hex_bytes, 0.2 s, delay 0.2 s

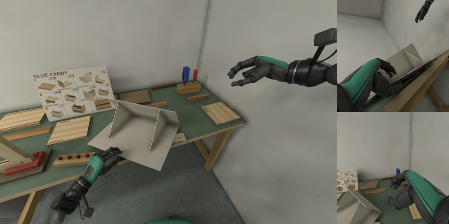R 229 183 386, -72 64 25, 7 -29 96, 28, tips 15 25 124, 24 68 126, 6 69 125, -10 40 66, -21 39 60. L -237 521 280, 50 46 74, -20 89 -42, 30, tips 15 -25 125, 24 -69 125, 6 -69 125, -10 -40 66, -21 -39 60. Base. Head 0 39. Camera 558, 0 66 75, 100 0 0

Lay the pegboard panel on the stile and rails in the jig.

800800800800800800B5D8008008008008008008008008008008008008008008007F57FF813800800800B02800800800800800800800800800800800800800800800800800800800800
